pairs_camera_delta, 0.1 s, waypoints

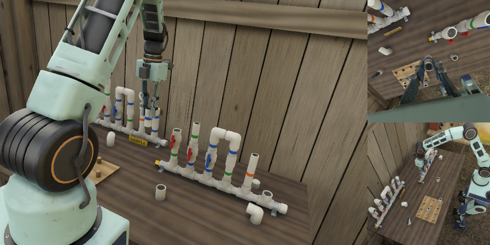R -130 -43 881, -12 93 36, 85 28 -44, 25. Base. Camera 564, 12 -92 -37

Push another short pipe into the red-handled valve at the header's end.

position x=+50 y=-9 z=-2 rotation rx=+0.4 ry=-0.5 rz=-0.6 grip=-11 | base forward=+0 left=+0 turn_left=+0.0
